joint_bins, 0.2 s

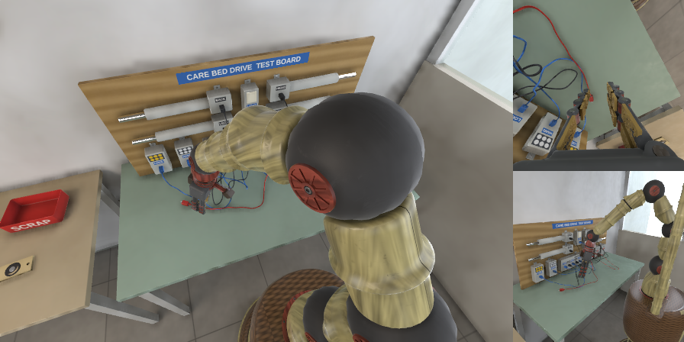R joints -22 -5 32 110 12 31 -37, 480 215 960, 17 19 -97, -76 65 -1, 36. Torso joints 164. Base. Head -19 52. Camera 43 167 1651, 58 -20 -79, -32 -95 0

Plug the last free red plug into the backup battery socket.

127 154 125 99 127 136 117 70 128 128 128 128 128 128
